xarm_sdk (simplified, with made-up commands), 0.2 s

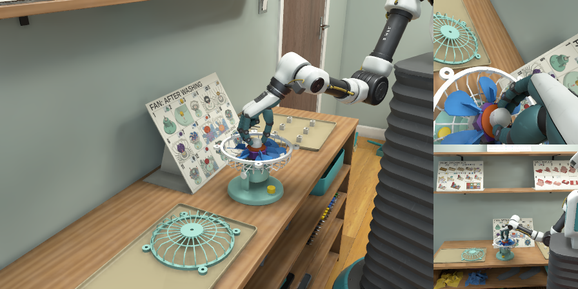R 541 -298 172, 0 1 -100, 86 -51 0, 24, tips 15 28 124, 24 66 125, 7 67 125, -10 43 56, -22 42 51. Base. Camera 1281 449 627, -57 -71 -41, -78 63 -2
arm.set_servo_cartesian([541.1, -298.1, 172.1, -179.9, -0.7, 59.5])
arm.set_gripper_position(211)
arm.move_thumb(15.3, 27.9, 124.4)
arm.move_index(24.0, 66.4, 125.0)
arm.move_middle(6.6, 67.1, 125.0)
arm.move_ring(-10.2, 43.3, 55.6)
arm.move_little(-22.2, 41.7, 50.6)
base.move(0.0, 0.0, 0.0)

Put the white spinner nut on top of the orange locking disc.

arm.set_servo_cartesian([541.3, -297.9, 169.6, -179.9, -0.1, 35.2])
arm.set_gripper_position(78)
arm.move_thumb(17.3, 42.8, 120.3)
arm.move_index(22.6, 58.5, 122.8)
arm.move_middle(6.5, 60.2, 122.9)
arm.move_ring(-10.3, 43.5, 55.4)
arm.move_little(-21.9, 41.6, 50.6)
base.move(0.1, 0.1, 0.0)
